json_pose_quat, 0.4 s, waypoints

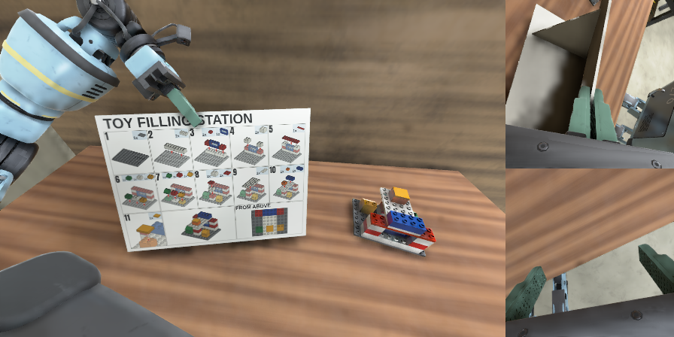R 362 -350 201, 1 -1 -100, 0 -100 1, 110. L 490 256 286, -10 -67 -73, -78 -40 47, 3. Base. Head 21 42. Camera 224 30 452, 69 27 -67, 36 -93 0
{"right": {"position": [0.362, -0.350, 0.201], "rotation": [0.003, 1.000, 0.000, 0.003], "gripper": 0.110}, "left": {"position": [0.490, 0.256, 0.286], "rotation": [0.346, 0.828, -0.424, 0.119], "gripper": 0.003}, "base": [0.000, 0.000, 0.000], "head": [0.368, 0.733]}

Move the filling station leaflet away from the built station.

{"left": {"position": [0.496, 0.237, 0.286], "rotation": [0.351, 0.819, -0.440, 0.114], "gripper": 0.000}}
